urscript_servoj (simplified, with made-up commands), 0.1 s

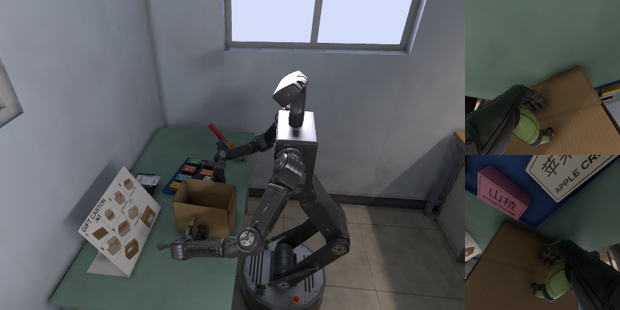R joints 23 29 -43 96 91 -59 130, 413 32 99, 13 98 15, -23 18 -96, 50, tips 15 14 125, 21 79 126, 4 79 125, -12 80 122, -27 81 110. L joints 33 53 -44 66 125 -89 89, 430 257 99, -2 -99 15, 25 14 96, 48, tips 15 -15 124, 21 -77 125, 4 -79 125, -13 -80 122, -28 -82 109. Torso joints 427. Base. Camera 103 1235 1177, 13 -81 -57, -99 -15 -1
right: servoj([0.4041, 0.5016, -0.7563, 1.6807, 1.5926, -1.0211, 2.2697])
right: rq_move(122)
right: set_thumb([0.015, 0.014, 0.125])
right: set_index([0.021, 0.079, 0.126])
right: set_middle([0.004, 0.079, 0.125])
right: set_ring([-0.012, 0.080, 0.122])
right: set_little([-0.027, 0.081, 0.110])
left: servoj([0.5822, 0.9172, -0.7687, 1.1447, 2.1798, -1.5573, 1.5454])
left: rq_move(127)
left: set_thumb([0.015, -0.015, 0.124])
left: set_index([0.021, -0.077, 0.125])
left: set_middle([0.004, -0.079, 0.125])
left: set_ring([-0.013, -0.080, 0.122])
left: set_little([-0.028, -0.082, 0.109])
set_torso([0.427])
set_base([0.000, 0.000, 0.0000])

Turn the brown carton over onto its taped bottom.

right: servoj([0.3921, 0.4959, -0.7492, 1.6592, 1.6186, -1.0227, 2.2199])
right: rq_move(116)
right: set_index([0.022, 0.083, 0.126])
right: set_middle([0.004, 0.080, 0.125])
left: servoj([0.5816, 0.8937, -0.7676, 1.0955, 2.1840, -1.5818, 1.5047])
left: rq_move(119)
left: set_index([0.021, -0.083, 0.126])
set_base([0.000, 0.000, 0.0002])
